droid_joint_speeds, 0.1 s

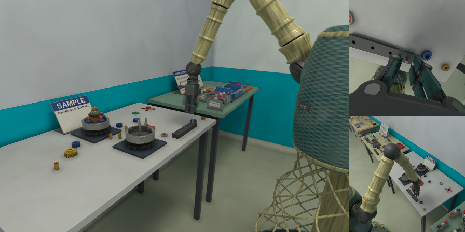R joints 146 14 -20 123 -1 -20 9, 565 -443 106, 1 0 -100, -53 -84 0, 24. Torso joints 634. Base. Camera 715 767 483, -4 -94 -33, -100 4 3

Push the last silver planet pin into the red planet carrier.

[-0.01, 0.02, -0.01, 0.02, -0.01, 0.04, -0.02, 0.79, 0.000, 0.000, 0.000, 0.00]
